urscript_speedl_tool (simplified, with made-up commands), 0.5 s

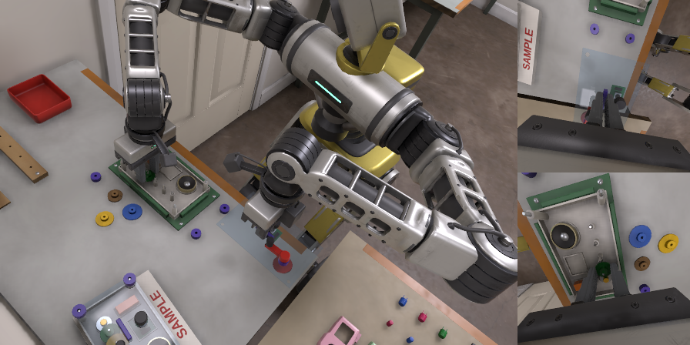R -105 704 512, -1 100 0, -64 0 -77, 24. L 127 623 355, 0 100 0, 64 0 77, 6. Base. Camera 737, 15 78 60, 98 -18 0

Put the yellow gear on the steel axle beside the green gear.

right: speedl(in_tool([0.008, 0.065, -0.076, 0.00, 0.00, 0.00]), a=5)
right: rq_move(198)
left: speedl(in_tool([0.000, 0.000, 0.000, 0.00, 0.00, 0.00]), a=5)
left: rq_move(255)
set_base([0.000, 0.000, 0.000])
